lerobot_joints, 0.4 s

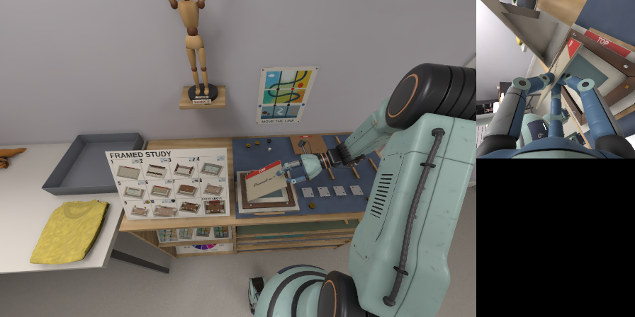R joints 27 42 111 57 73 22, 405 8 139, 1 87 -49, -5 -49 -87, 0, tips 0 -10 147, 6 4 146, -5 4 147. Torso joints 312. Base. Camera 44 205 737, 60 -4 -80, -7 -100 0
{"j1.pos": 26.7, "j2.pos": 42.4, "j3.pos": 111.2, "j4.pos": 56.8, "j5.pos": 73.4, "j6.pos": 22.2, "grip.pos": 0, "thumb_x.pos": 0.0, "thumb_y.pos": -10.2, "thumb_z.pos": 146.5, "index_x.pos": 6.2, "index_y.pos": 4.5, "index_z.pos": 146.4, "middle_x.pos": -5.4, "middle_y.pos": 4.4, "middle_z.pos": 146.5, "t1.pos": 312.1, "forward.pos": 0.0, "left.pos": 0.0, "turn_left.pos": 0.0}

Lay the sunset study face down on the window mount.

{"j1.pos": 27.0, "j2.pos": 43.3, "j3.pos": 112.9, "j4.pos": 58.6, "j5.pos": 71.5, "j6.pos": 16.6, "grip.pos": 0, "thumb_x.pos": 0.0, "thumb_y.pos": -1.2, "thumb_z.pos": 142.1, "index_x.pos": -4.1, "index_y.pos": -2.0, "index_z.pos": 140.1, "middle_x.pos": 5.7, "middle_y.pos": -3.1, "middle_z.pos": 139.5, "t1.pos": 312.1, "forward.pos": 0.0, "left.pos": -0.3, "turn_left.pos": 0.0}
